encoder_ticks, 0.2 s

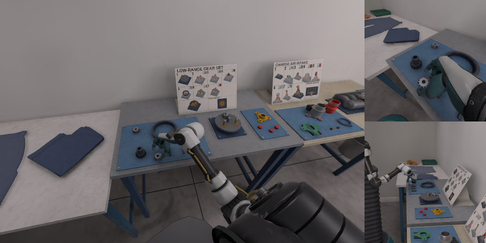R joints 6 16 112 45 -76 17, 468 -172 48, -6 57 -82, 100 9 0, 34, tips 15 13 124, 15 81 126, 6 43 74, -10 40 66, -21 39 60. Torso joints 401. Base. Head -33 43. Camera 66 -48 640, 61 -40 -69, -54 -84 0
2120,2234,3328,2563,1185,2241,34,15,13,124,15,81,126,6,43,74,-10,40,66,-21,39,60,401,0,0,2048,1673,2538

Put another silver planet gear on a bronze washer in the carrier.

2115,2230,3319,2565,1196,2227,34,15,12,124,15,81,126,6,43,74,-10,40,66,-21,39,59,401,0,0,2048,1674,2538
